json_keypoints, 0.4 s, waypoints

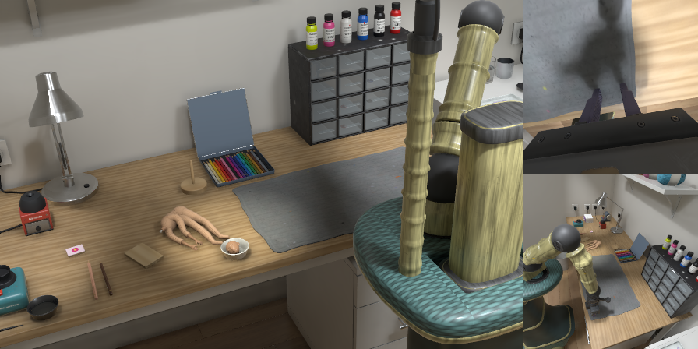R 352 -248 15, 0 0 -100, 0 -100 0, 33. Camera -996 782 1050, 82 -29 -50, -36 -93 -6
{"arm": {"points": [352.0, -248.0, 135.2, 352.3, -221.1, 15.2, 352.4, -274.5, 15.1]}}

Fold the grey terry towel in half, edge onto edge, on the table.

{"arm": {"points": [350.9, -234.5, 135.2, 351.0, -217.6, 15.2, 351.2, -251.0, 15.1]}}
